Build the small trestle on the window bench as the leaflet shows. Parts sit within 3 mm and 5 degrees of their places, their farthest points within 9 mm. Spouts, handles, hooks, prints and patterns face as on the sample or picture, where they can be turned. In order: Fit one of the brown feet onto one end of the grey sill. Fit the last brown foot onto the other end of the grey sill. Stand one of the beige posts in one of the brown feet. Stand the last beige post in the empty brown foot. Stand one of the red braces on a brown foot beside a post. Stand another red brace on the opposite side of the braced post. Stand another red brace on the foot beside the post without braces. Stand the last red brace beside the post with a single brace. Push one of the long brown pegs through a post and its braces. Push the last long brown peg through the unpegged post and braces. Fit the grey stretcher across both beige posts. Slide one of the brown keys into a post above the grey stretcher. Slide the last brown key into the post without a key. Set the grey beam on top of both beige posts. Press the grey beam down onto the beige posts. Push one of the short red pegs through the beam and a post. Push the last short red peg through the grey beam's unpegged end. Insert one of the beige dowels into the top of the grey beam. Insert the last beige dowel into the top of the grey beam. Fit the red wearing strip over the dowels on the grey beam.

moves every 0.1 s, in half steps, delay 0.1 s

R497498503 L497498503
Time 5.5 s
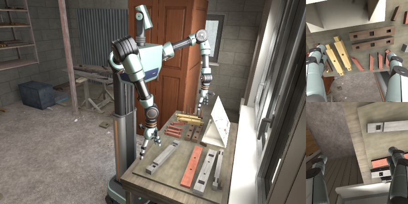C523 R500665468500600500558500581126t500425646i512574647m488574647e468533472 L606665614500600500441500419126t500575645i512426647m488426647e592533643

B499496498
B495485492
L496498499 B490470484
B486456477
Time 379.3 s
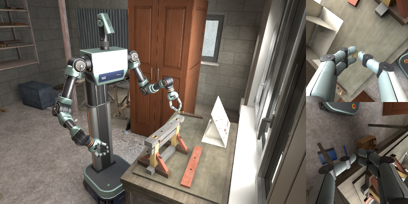C523 R427706513542579545544439566003t500489646i512510647m488509647e352649548 L555670606537590477407535485001t500509646i512491647m488492647e489653676

L520480465496486506500
L531472441494478511500
L541466422493472514500
L540462409494468516500
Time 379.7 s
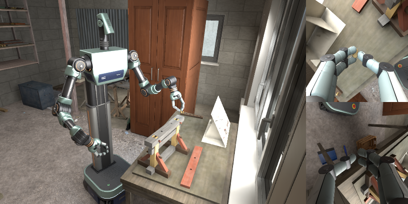C523 R427706513542579545544439566003t500489646i512510647m488509647e352649548 L561665594534592479408527470001t500509646i512491647m488492647e494650657

L534462405493468518500
L524462403493468520500
L517464402495470519500
L507466399495470519500
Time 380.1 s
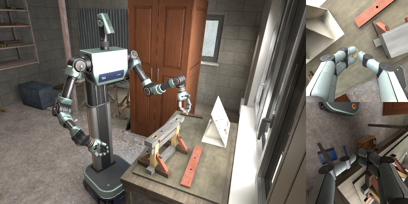C523 R427706513542579545544439566003t500489646i512510647m488509647e351648548 L567657572524595482415512448001t500509646i512491647m488492647e501637632

L497470401497472519500
L483470403500472520500
L470470404500472520500
L452476414503476518500
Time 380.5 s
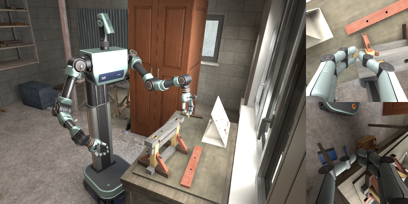C523 R427706513542579545544439566003t500489646i512510647m488509647e351648548 L564651550513598485428500431001t500509646i512491647m488492647e504617615

L436480425507478517500
L418482439510480513500
L408488459513482510500
L407496476511486506500
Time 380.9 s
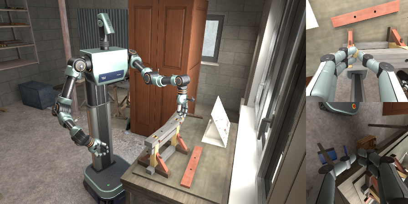C523 R426706513542579545544439566003t500489646i512510647m488509647e351648548 L547648536505600495439499421001t500509646i512491647m488492647e498604604

L420502495510490502500
L448516505507494501500
L475524507504496500500
L492518506
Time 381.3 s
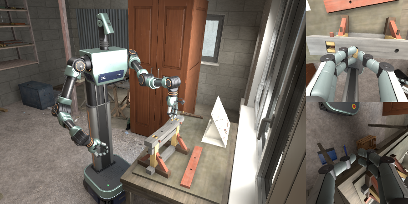C523 R426706513542579545544439566003t500489646i512510647m488509647e351648548 L535651535504600500444503417001t500509646i512491647m488492647e491609601

hold
hold
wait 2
L500498504
L501500506
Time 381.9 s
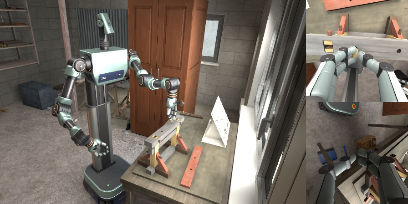C523 R426706513542579545544439566003t500489646i512510647m488509647e351648548 L535652535504600501444503417001t500509646i512491647m488492647e491610601

hold
L501498506
hold
hold
hold
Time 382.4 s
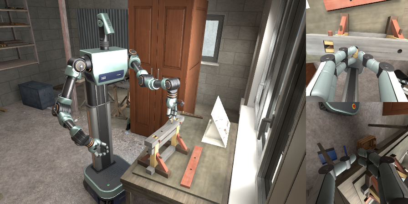C523 R426706513542579545544439566003t500489646i512510647m488509647e351648548 L535652536504600501444503417001t500509646i512491647m488492647e491610602

L500504504
L500508504
L500510504
L500508504
L498508505
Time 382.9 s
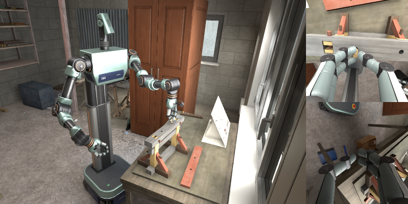C523 R426706513542579545544439566003t500489646i512510647m488509647e351648548 L535654536504600501444503417001t500509646i512491647m488492647e490611602

L500506504
L500506504
L500506504
hold
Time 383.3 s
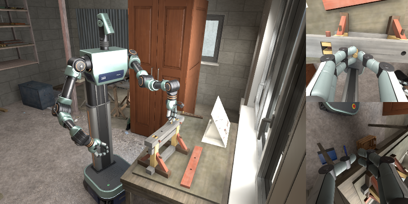C523 R426706513542579545544439566003t500489646i512510647m488509647e351648548 L535656536504600501444503417001t500509646i512491647m488492647e490611602

hold
L500502504
hold
Lm500502500
L500498504t500501499i500499499m500499500
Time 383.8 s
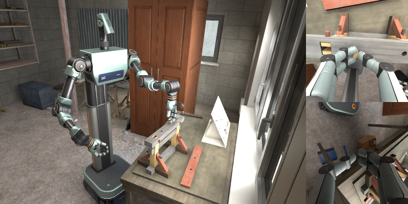C523 R426706513542579545544439566003t500489646i512510647m488509647e351648548 L535656536504600501444503417000t500509646i512492647m488492646e490612602

Lt500506500i500494500m500494500
L500498504t500509500i500491500m500491500
L500494504t500508500i500491500m500491500
L500482504t500505500i500495500
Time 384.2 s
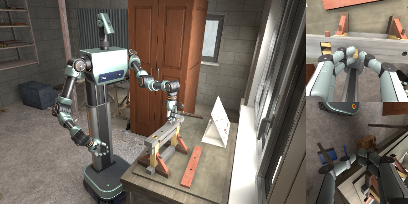C523 R427706513542579545544439566003t500489646i512510647m488509647e351648548 L535656536504600501444503417013t500516646i512486647m488486647e490612602

L500470504t500495500i500505500m500505500
L500474504493500503500t500495500i500505500m500505500
L501484508486500508500t500495500i500505500m500505500
L505494513480500515500t500497499i500502499m500502499
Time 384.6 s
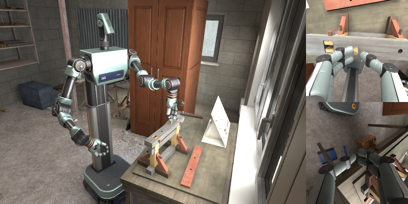C523 R426706513542579545544439566003t500489646i512510647m488509647e351648548 L535652536502600497444499417010t500514645i512487647m488487647e491613603

L505496513475502517500t500490496i500508497m500508497
L507496512473502518500t500497499i500502499m500502499
L505496513473502518500t500492497i500506498m500506498
L505496513471500519500t500504503i500498502m500499502
